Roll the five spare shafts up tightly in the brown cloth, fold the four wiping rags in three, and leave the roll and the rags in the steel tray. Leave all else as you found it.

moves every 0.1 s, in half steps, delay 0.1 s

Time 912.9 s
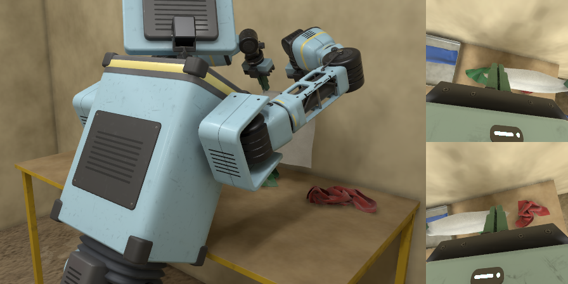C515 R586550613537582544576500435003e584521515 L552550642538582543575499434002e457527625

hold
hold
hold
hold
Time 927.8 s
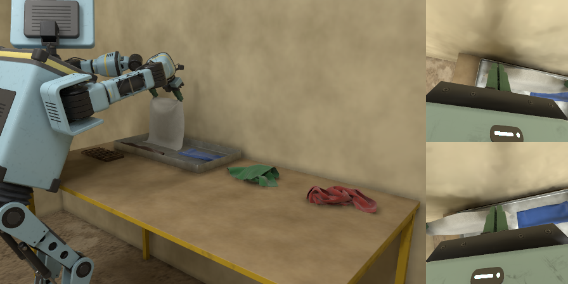C515 R460579754537582544576500435003e441539652 L425579783538582543575499434002e328542749

R511516510505502497500 L506516511506500499500
R514522512505502495500 L510524514507500497500
R516528514505500495500 L512528518507498495500
R516528514505500493500 L514528518507498495500
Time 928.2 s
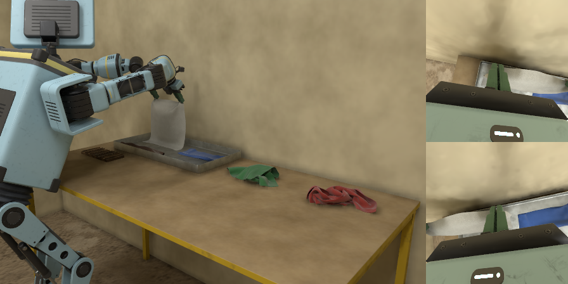C515 R461582756539580546576500435003e441541653 L427582785539580545575500434002e329545749

R518528515507500493500 L514528518507500495500
R518528515507500493500e497514506 L514528518507500495500
R518530515505500495500e493514509 L512528518507500493500
R514526514505500495500 L510530518507500495500
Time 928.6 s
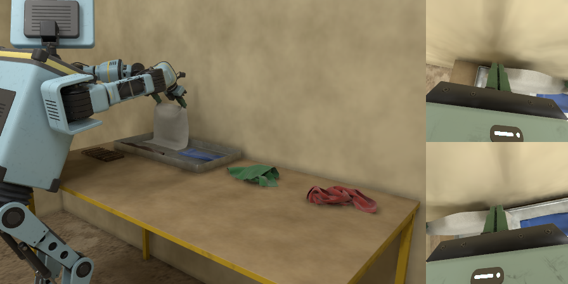C515 R464589760543575550576500435003e440546655 L430589789543576549576500434002e331550749

R509528509505502495500 L504528513505500497500
R504526501 L499526504
R497524490500500500500 L493524493
R491524480496500501500 L484524484497498504500
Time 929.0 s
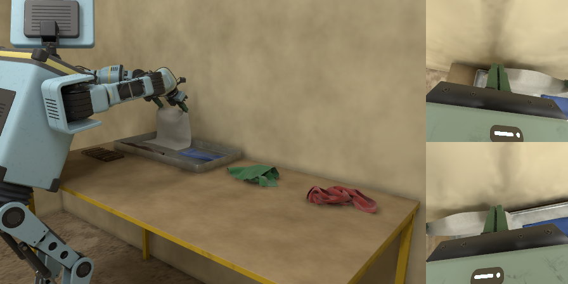C515 R465594762544573552576500435003e439549656 L431594791545573551575500434002e331552749

R485524476495500503500 L481524479495500505500
R483524475495502505500 L479524479495500505500
R483524475493502505500 L479524479495500505500
R481524475493500505500 L479524479495498505500
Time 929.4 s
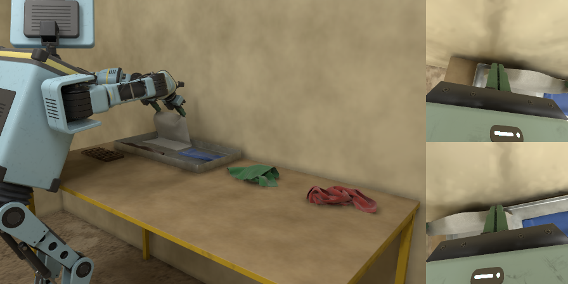C515 R462599758542575550576501435003e443550653 L428599787543576549575500434002e328554751

R483524475493500503500 L479524479495500505500
R483526475493502503500 L479524479495500505500
R483526477495500503500 L481526479495500505500
R485526478495500503500 L481528481495500505500
